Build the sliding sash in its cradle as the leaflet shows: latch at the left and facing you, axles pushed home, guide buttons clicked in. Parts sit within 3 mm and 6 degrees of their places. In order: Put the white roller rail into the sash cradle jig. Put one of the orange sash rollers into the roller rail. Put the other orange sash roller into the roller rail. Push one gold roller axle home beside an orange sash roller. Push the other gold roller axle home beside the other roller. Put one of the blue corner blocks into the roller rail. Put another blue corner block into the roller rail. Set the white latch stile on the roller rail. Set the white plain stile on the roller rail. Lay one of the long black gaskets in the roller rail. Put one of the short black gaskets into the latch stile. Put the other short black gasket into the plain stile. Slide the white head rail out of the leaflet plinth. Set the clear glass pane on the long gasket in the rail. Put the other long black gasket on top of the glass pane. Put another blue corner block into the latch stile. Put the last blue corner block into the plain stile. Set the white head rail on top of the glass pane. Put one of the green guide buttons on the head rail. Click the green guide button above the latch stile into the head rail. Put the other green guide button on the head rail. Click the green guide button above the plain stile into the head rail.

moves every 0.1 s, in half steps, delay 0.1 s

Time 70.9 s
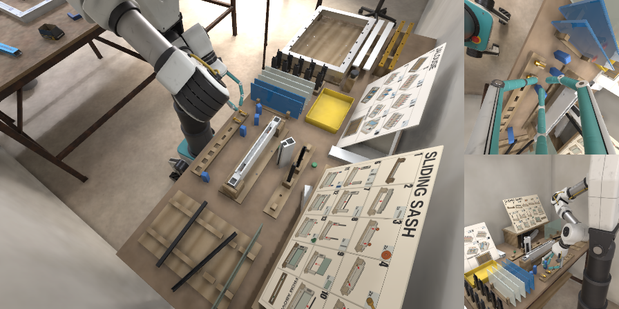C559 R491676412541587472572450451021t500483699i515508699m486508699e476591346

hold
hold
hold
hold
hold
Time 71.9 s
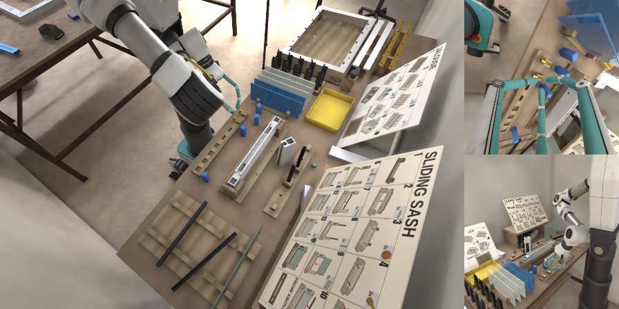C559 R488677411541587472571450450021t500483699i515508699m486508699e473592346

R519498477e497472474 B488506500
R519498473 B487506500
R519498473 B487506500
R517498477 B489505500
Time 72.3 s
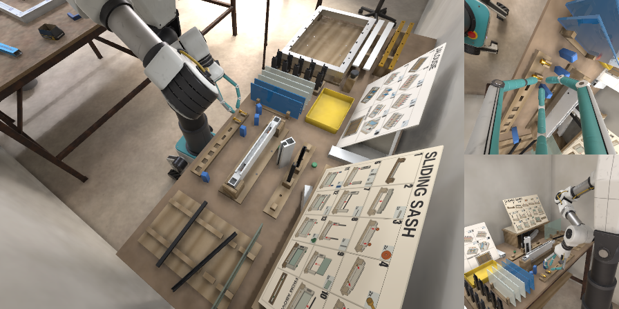C559 R488677412541587472571450450021t500483699i515508699m486508699e470588347

R515500477 B490505500
R511500483 B492504500
R505498490
hold
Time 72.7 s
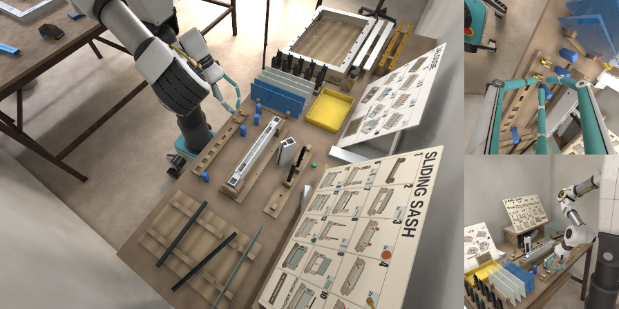C559 R489677411541587471571450450021t500483699i515508699m486508699e465585347

R502498500
hold
hold
R492516500m501500500e478520493
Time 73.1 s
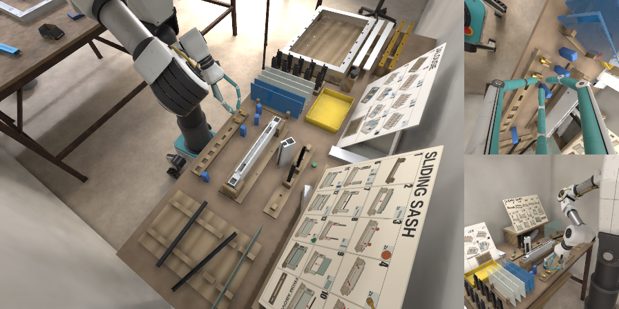C559 R489677411541587472571450450021t500483699i515508699m486508699e465585346

R486534497500498500500t500501499i498499499m503499499e457538488
R484544497t500505498i493496497m508495497e451546487
R486540499t500499500i499500500m500499500e457540490
R494534502t500502500i497498499m503498499e466532496
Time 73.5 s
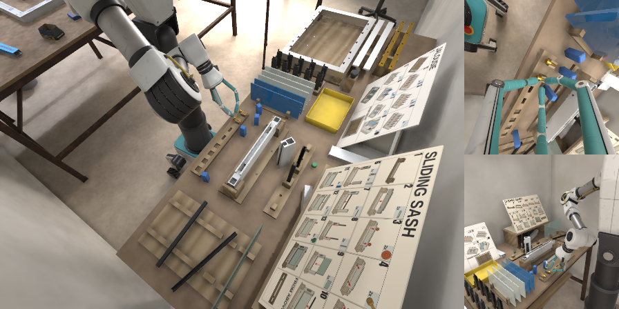C559 R487683410541587472572450451012t500486698i511506697m491506698e460590345

R498528502t500505499i494496498m506497498e468528496
R500526502m508496497e470526496
R498524502t500497501i503502502m497502502e472524498
R498526502t500495502i507504503m492504503e472524498
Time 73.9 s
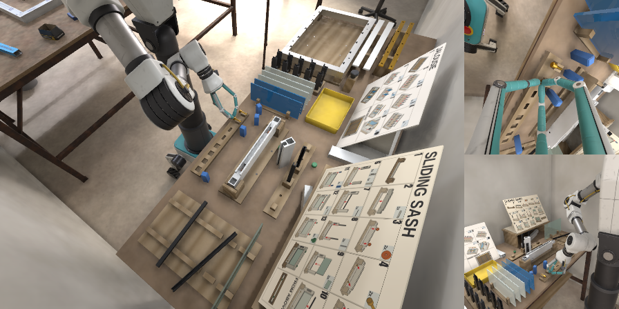C559 R486689410541587472572450451004t500489697i507503697m494503697e454597345

R500524502t500496502i506504503e472522498
Rm497502501e478516497
hold
hold
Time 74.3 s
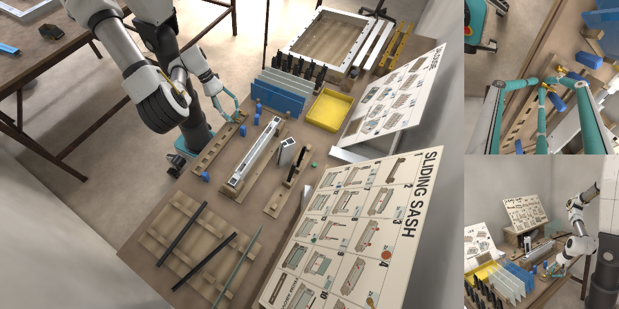C559 R486692410541587472572450451017t500485699i513507699m487507699e451600345

hold
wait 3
Rt500505500i496498500m504497500
hold
Rt500505500i495498500m504497500
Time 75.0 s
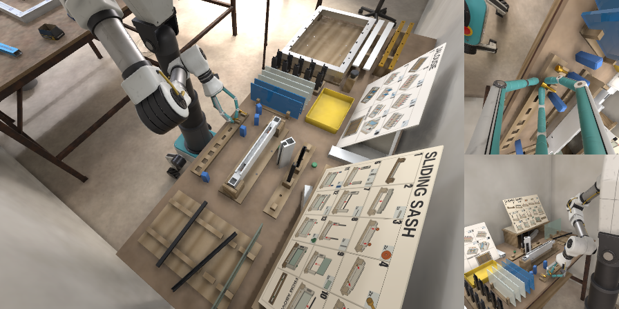C559 R486692410541587472572450451014t500487700i512506700m488507700e450600345

R500500502t500502499i496498498m504498498
Rt500505498i492496497m508497497
hold
hold
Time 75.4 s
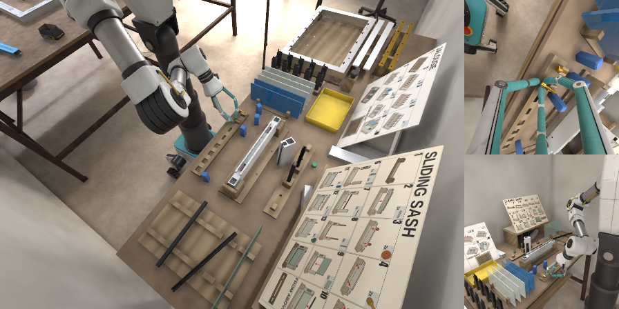C559 R486692410541587472572450451011t500489699i511505699m489505699e450600345

Ri493498497
hold
hold
hold
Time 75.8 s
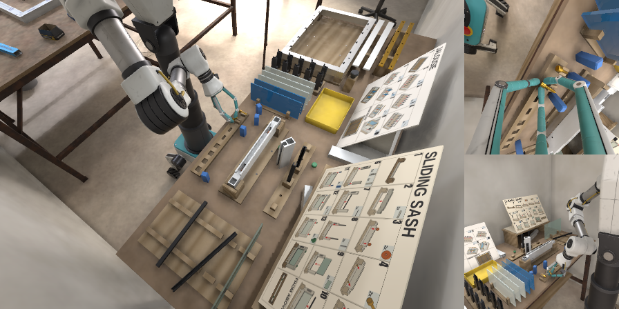C559 R486692410541587472572450451011t500489699i511505699m489505699e450600345

R500496502
R500478502e483502491
R502456500e469504484
R508428494502500504500t500502499i493498498m507498497e454498471
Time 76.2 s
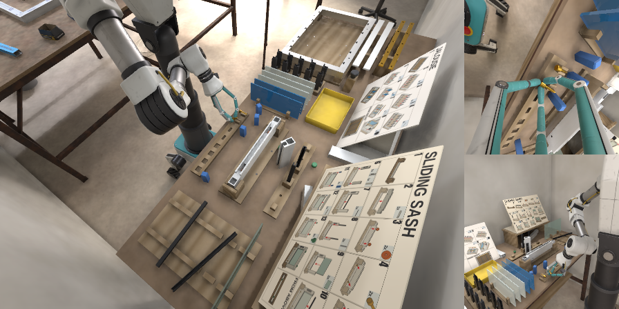C559 R486690410541587472572450451008t500492698i511504699m489504699e450600345

R519416483507500510500e461476456
R546424461515498523500
R571444440524498537500
R592466425531498546500m507499498
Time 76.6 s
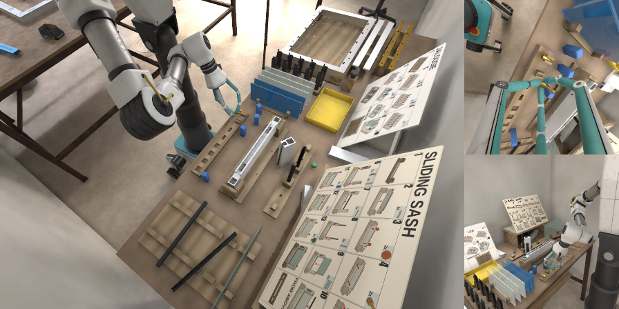C559 R492677404531593479577463448008t500492698i511504699m489504699e444592335

R598482418535500550500e511388445
R598500420535500548500e524408469
R588514429533502544500
R563532452524502531500
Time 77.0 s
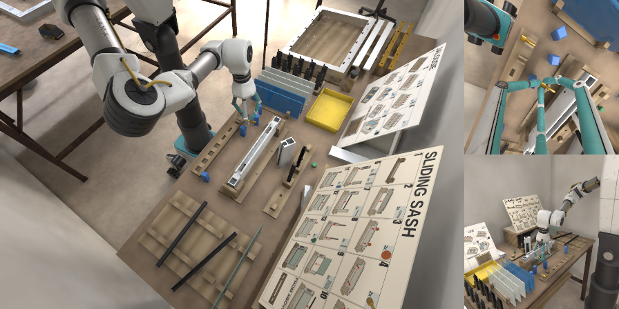C559 R505677393506600495583493445008t500492698i511504699m489504699e446579329

R535542476515500517500
R510534493506500508500
R500518500
hold
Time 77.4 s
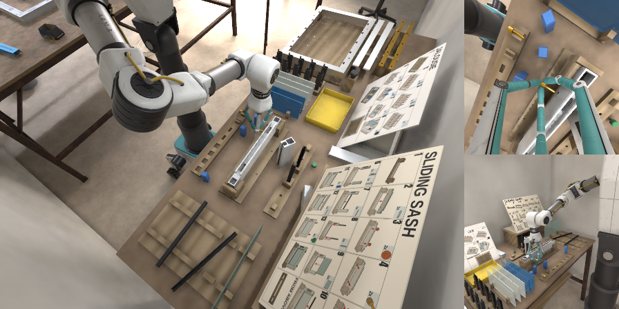C559 R511683388494600505583507444008t500492698i511504699m489504699e450577331

hold
hold
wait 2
R504502500498502500500
R508504498498504500500
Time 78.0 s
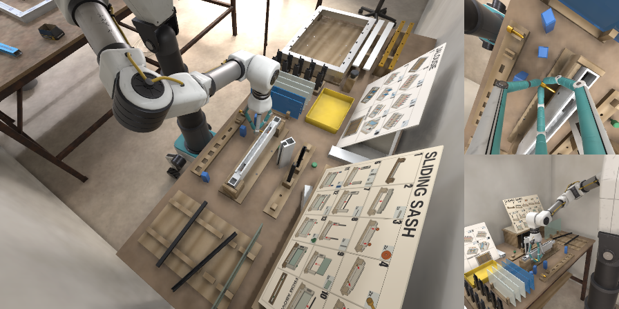C559 R511684388494600505583507444008t500492698i511504699m489504699e450577331

R510502497i492499498
R508500500
R506498500
R506498498i492498498
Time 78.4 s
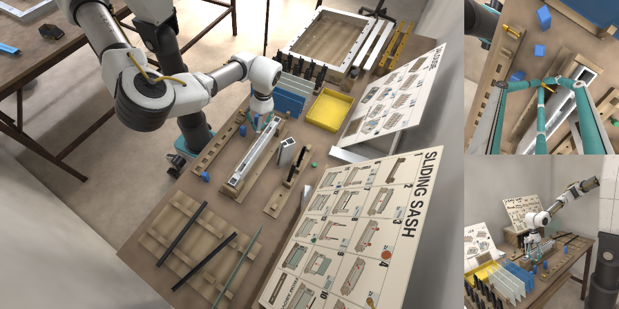C559 R513685388494600504582507443008t500492698i511504699m489504699e451578331

R506494498
hold
R504492500i492500498
R502492502
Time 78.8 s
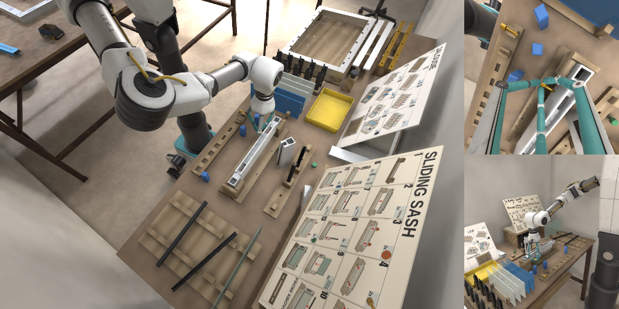C559 R514684387494600504582507443008t500492698i511504699m489504699e451577331

R502492502m506499499
R500494502500500498500
R500496500496500492500i494498498m507498498
R500498500489500483500i494498498
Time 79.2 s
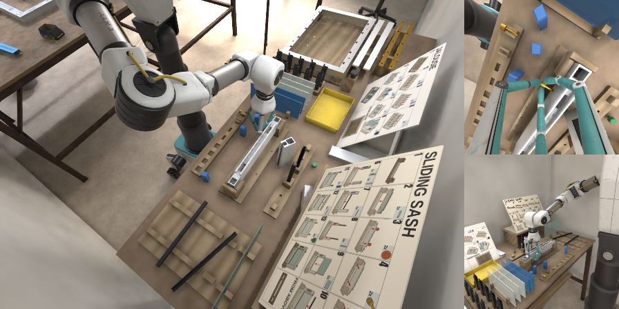C559 R514683387496600504582506443008t500492698i510504699m489504700e450577331

R498500502485500477500
R496498504485500477500e482508493
R498498504489500483500
R500498504493500490500
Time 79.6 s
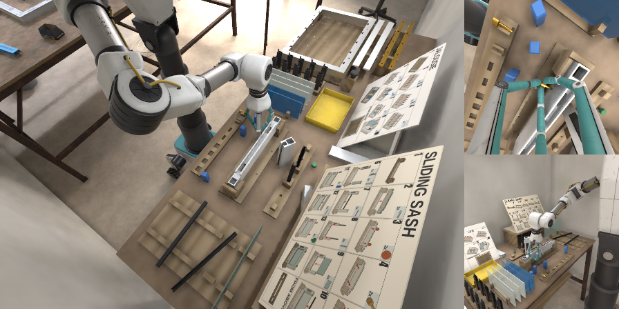C559 R514683386507600496582492443008t500492698i511504699m489504699e448578330

hold
hold
hold
hold
R498498502494500492500
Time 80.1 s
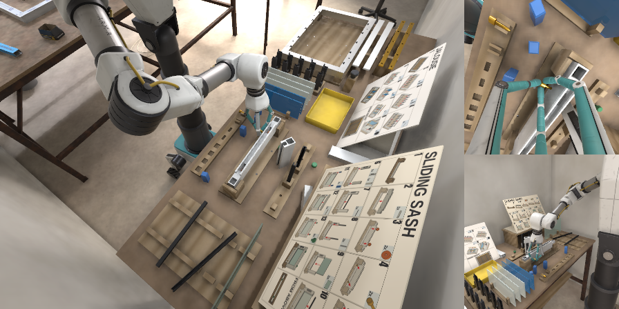C559 R515683386510599494581489443008t500492698i511504699m489504699e448579330

R498498502489500483500
R496500504485500477500
R496500504483500475500
R498502504483500475500
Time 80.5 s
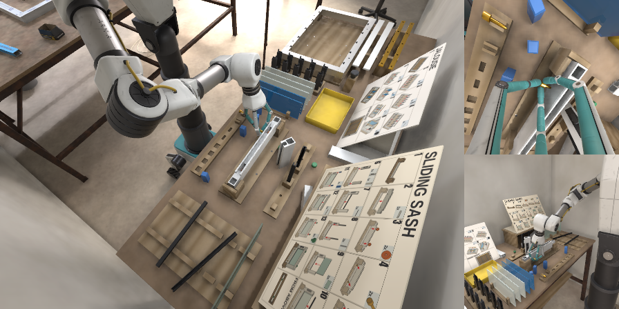C559 R515684386519598488580478444008t500492698i511504699m489504699e446581330

R498502504483500475500
R498502502483500475500e486526507
R498502502483500475500
R502500502487500481500
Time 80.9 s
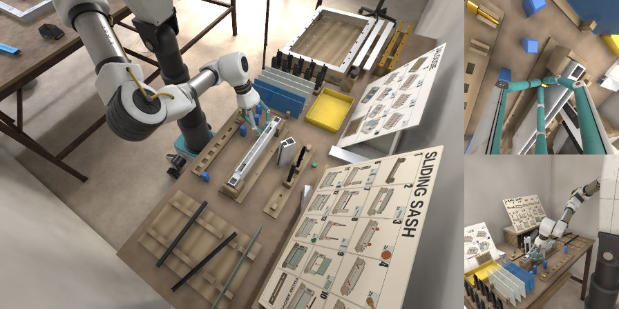C559 R516684385533592478575461447008t500492698i511504699m489504699e443586331

R504498502
R506498500
R506498498
R504498500
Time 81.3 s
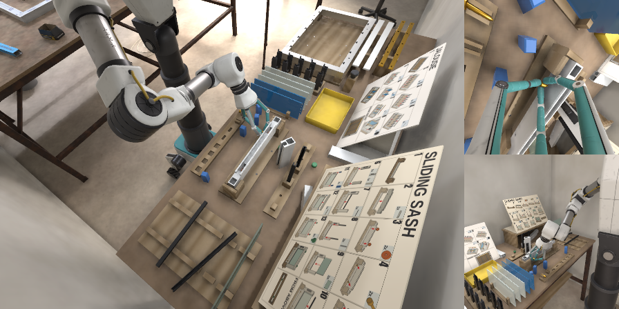C559 R517684385538589475573454449008t500492698i511504699m489504699e442589332

hold
Ri493499498
hold
hold
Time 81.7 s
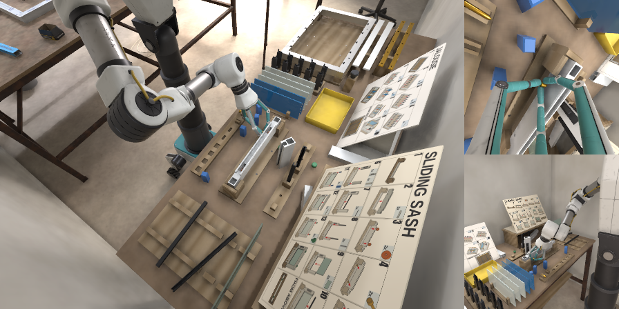C559 R517684384538589475573454449008t500492698i511504699m489504699e442588332

Ri497500499m504499499
Ri501500500m501500500
Rt500499500m499501500
Rt500498500i501501500m498501500
Rt500497500i501501500m498501500
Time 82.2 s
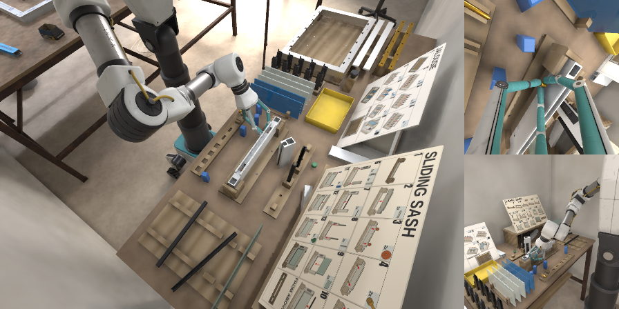C559 R517684384538589475573454449010t500492698i512504699m488504700e442588332

Rt500496500i502502500m498501500
Rt500496501i503502500m497502500
Rt500496501i502503500m498503500
Rt500497501
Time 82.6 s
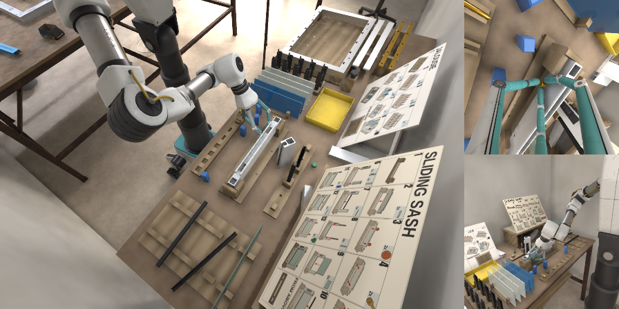C559 R517684384538589475573454449017t500487698i514505699m485506699e442588332

Ri501503500
R496496504504500508500
R486494509509498520500m499502500
R481492511511498521500i501502501
